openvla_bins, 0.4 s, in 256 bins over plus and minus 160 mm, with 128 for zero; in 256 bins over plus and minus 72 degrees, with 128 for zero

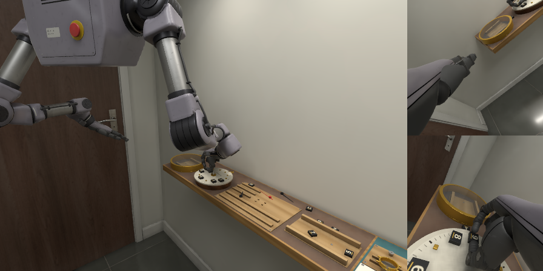R 12 153 1045, -23 86 46, -31 -51 80, 8, tips 15 28 109, 22 56 110, 5 45 63, -12 43 56, -28 40 50. L -477 58 1098, 0 96 28, -83 16 -54, 29, tips 56 -104 75, 30 -143 96, 5 -153 102, -20 -145 97, -44 -123 85. Base. Camera 466, 0 -96 -28

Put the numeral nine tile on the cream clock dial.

128 132 129 128 128 128 0 128 128 128 128 128 128 128 128 128 128 128 128 128 128 128 128 128 128 128 128 128 77 128 128 128 128 128 128 128 128 128 128 128 128 128 128 128 128 128 128
